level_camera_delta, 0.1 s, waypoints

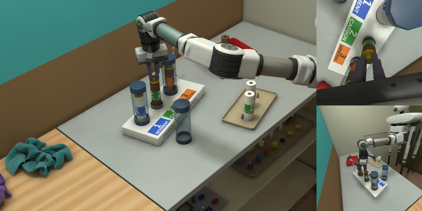R -92 923 1449, 0 100 0, -98 0 -20, 14. Base. Camera 1949, -5 59 81, 100 8 0

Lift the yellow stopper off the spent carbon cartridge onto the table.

R500501501500499501486 B501500500
